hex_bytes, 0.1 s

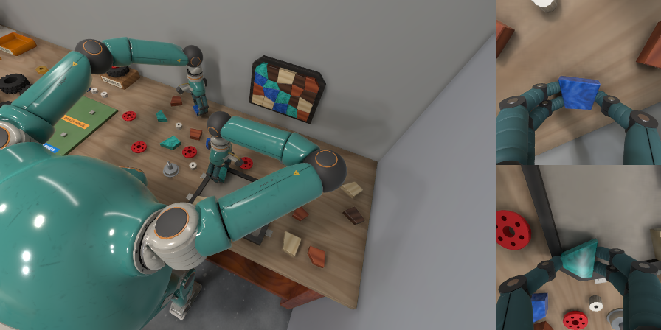R -42 697 464, 0 100 1, -53 1 -85, 41, tips 0 -30 145, 12 30 146, -12 27 146. L -160 701 793, 0 100 0, -52 0 85, 41, tips 0 30 145, 12 -30 146, -12 -25 146. Base. Camera 1610, 6 81 58, 100 -7 0

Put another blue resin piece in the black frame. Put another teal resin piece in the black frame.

8008047F2800800800A608007F480180081B80080081B80080F7C974A8017FF926CB6800800800800800800800800800800800800
